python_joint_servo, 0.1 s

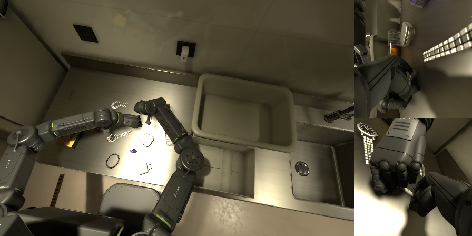R joints 72 25 -82 69 100 -52 -41, 597 -36 800, 2 4 -100, 27 96 4, 0, tips 10 32 89, 16 46 92, 5 38 53, -9 36 47, -18 35 43. L joints 65 29 -81 93 74 -39 -57, 551 -28 801, 55 -14 -82, 25 97 0, 2, tips 15 -29 89, 16 -48 91, 5 -38 53, -8 -36 47, -18 -35 43. Torso joints 635. Base. Camera 251 -253 1666, 38 2 -92, 16 -99 5
right.servo_j([1.261, 0.442, -1.433, 1.198, 1.737, -0.905, -0.722])
right.gripper.move(0.000)
right.move_thumb(0.010, 0.032, 0.089)
right.move_index(0.016, 0.046, 0.092)
right.move_middle(0.005, 0.038, 0.053)
right.move_ring(-0.009, 0.036, 0.047)
right.move_little(-0.018, 0.035, 0.043)
left.servo_j([1.128, 0.504, -1.408, 1.615, 1.294, -0.679, -1.000])
left.gripper.move(0.002)
left.move_thumb(0.015, -0.029, 0.089)
left.move_index(0.016, -0.048, 0.091)
left.move_middle(0.005, -0.038, 0.053)
left.move_ring(-0.008, -0.036, 0.047)
left.move_little(-0.018, -0.035, 0.043)
torso.move(0.635)
base.move(0.000, 0.000, 0.000)

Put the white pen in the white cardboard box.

right.servo_j([1.257, 0.446, -1.435, 1.211, 1.735, -0.902, -0.722])
right.move_thumb(0.018, 0.054, 0.072)
right.move_index(0.021, 0.023, 0.072)
left.servo_j([1.129, 0.496, -1.406, 1.593, 1.306, -0.675, -1.018])
left.gripper.move(0.000)
left.move_thumb(0.018, -0.047, 0.079)
left.move_index(0.020, -0.029, 0.076)
left.move_middle(0.005, -0.038, 0.054)
left.move_ring(-0.009, -0.035, 0.047)
